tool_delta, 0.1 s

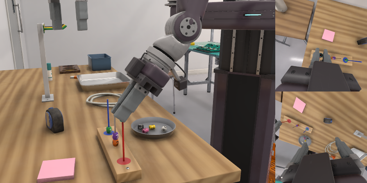R -190 27 765, 0 100 0, -81 0 59, 94. L -39 202 538, -60 77 -20, -31 0 95, 15. Camera 344, 0 28 96, 100 1 0

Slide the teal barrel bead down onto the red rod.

R500500500500500500500 L492500508500500500485
